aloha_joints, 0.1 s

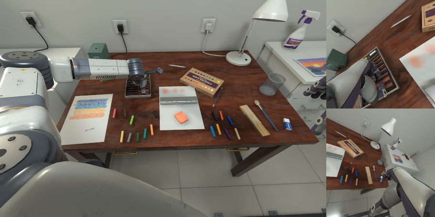R joints 110 53 -80 129 -100 94 -105, 450 -168 1080, 0 0 -100, 100 0 0, 96, tips 15 -12 123, 21 106 124, 4 106 125, -13 107 122, -28 104 102. L joints 77 65 -97 98 46 -63 82, 576 405 777, -4 -3 -100, -84 -55 5, 7, tips 17 -31 106, 18 -61 108, 7 -44 67, -10 -41 61, -22 -40 55. Torso joints 621. Base. Camera 117 36 1326, 55 30 -78, 47 -88 0
[1.337, 1.127, -1.697, 1.704, 0.799, -1.091, 1.437, 0.07, 0.017, -0.031, 0.106, 0.018, -0.061, 0.108, 0.007, -0.044, 0.067, -0.010, -0.041, 0.061, -0.022, -0.040, 0.055, 1.928, 0.933, -1.397, 2.260, -1.739, 1.633, -1.835, 1.00, 0.015, -0.012, 0.123, 0.021, 0.106, 0.124, 0.004, 0.106, 0.125, -0.013, 0.107, 0.122, -0.028, 0.104, 0.102, 0.621, 0.000, 0.000, 0.000]

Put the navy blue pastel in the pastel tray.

[1.385, 1.102, -1.701, 1.776, 0.810, -1.075, 1.344, 0.06, 0.017, -0.032, 0.106, 0.018, -0.062, 0.108, 0.007, -0.044, 0.073, -0.010, -0.040, 0.065, -0.021, -0.038, 0.057, 1.929, 0.934, -1.396, 2.257, -1.737, 1.633, -1.839, 1.00, 0.015, -0.012, 0.123, 0.021, 0.106, 0.124, 0.004, 0.106, 0.125, -0.013, 0.107, 0.122, -0.028, 0.104, 0.102, 0.620, 0.000, 0.000, 0.000]
